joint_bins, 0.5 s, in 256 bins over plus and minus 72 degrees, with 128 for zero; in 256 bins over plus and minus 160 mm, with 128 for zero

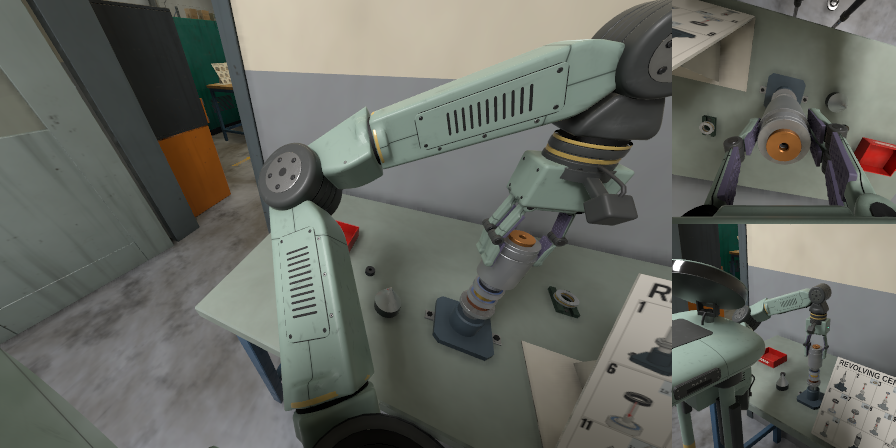R joints -44 113 55 107 54 113 87, 570 -109 232, -1 0 -100, -24 97 0, 58. Torso joints 599. Base. Camera 235 36 480, 71 33 -62, 42 -91 0

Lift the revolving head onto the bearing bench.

129 137 136 103 132 131 162 97 128 128 128 128
